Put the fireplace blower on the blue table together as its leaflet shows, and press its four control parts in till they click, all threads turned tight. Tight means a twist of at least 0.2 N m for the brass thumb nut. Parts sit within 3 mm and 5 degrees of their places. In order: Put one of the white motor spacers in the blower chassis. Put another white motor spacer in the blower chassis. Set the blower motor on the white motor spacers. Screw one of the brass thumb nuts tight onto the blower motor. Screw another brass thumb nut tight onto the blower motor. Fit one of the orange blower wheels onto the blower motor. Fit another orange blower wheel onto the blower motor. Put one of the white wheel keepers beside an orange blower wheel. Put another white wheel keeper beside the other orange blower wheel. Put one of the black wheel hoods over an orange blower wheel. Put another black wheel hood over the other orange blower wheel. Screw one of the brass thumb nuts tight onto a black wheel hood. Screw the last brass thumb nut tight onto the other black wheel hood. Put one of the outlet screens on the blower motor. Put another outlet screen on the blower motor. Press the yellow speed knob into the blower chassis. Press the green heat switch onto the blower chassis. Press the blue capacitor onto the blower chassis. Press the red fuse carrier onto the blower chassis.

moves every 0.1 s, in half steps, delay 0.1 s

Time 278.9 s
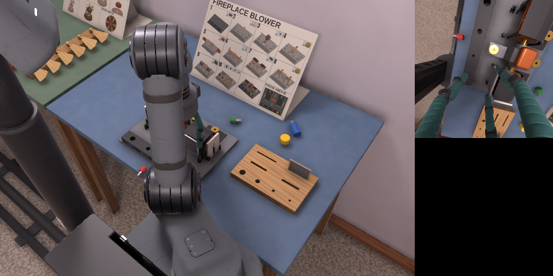C550 R472712425499600500464500593079e474599381

hold
hold
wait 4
R503500499501498498500
R503502497
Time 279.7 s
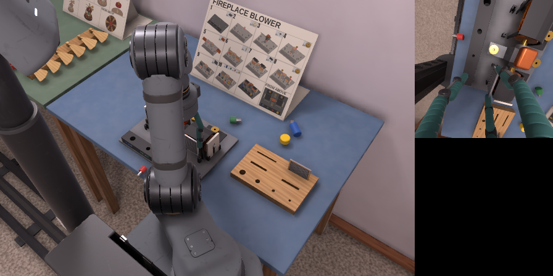C550 R472712425499600500464500593079e474599382

R501506498
R500510500
R500512500
R501512498
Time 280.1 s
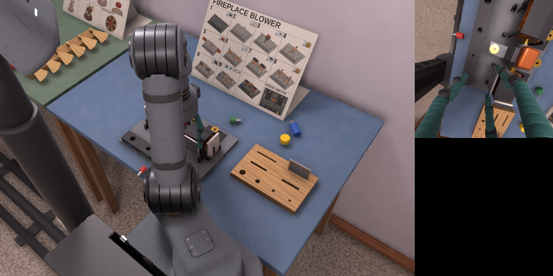C550 R472713424500600500463500593079e473599382

R500512500
R500510500
R500510500
R500512500
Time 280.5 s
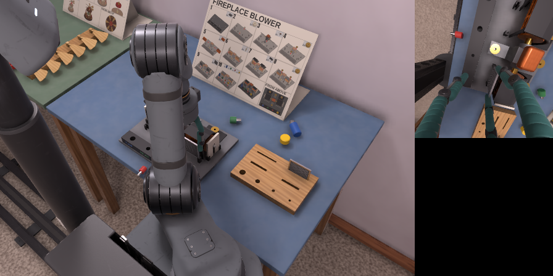C550 R472716424500600500463500593079e473600384

R500512500
R500510500
R500510500
hold
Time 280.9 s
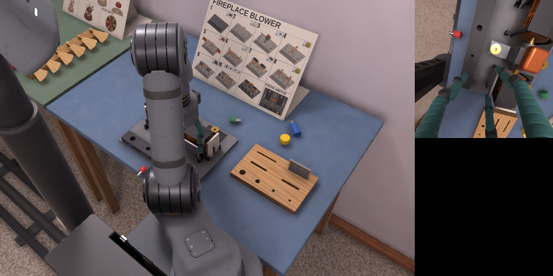C550 R472718424500600500463500593079e473601386

hold
hold
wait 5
R500500500500500500512
R500498500
